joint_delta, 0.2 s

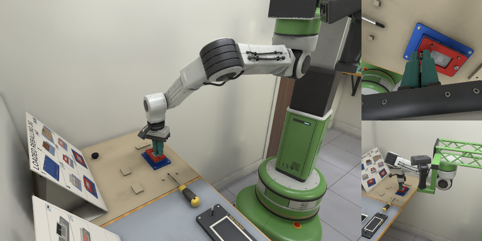R joints 2 104 126 110 88 52 -131, 719 -323 62, 0 0 -100, 42 -91 0, 8. Torso joints 473. Base. Camera 1189 315 630, -61 -64 -47, -71 70 -3

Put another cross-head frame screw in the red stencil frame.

R502494504496506497499492 B500500500
